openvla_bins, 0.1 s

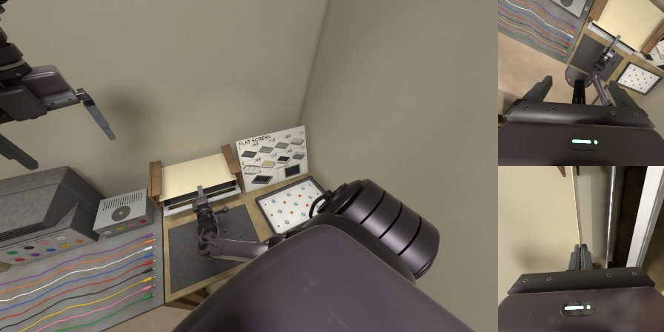R -235 110 796, -35 -69 64, 0 68 73, 1. L -329 -37 309, 0 68 73, 73 -50 46, 110. Base. Head -43 47. Camera 806, 0 -68 -73

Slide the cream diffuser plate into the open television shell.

133 138 117 128 128 128 0 128 128 128 128 128 128 255 128 128 128 128 128
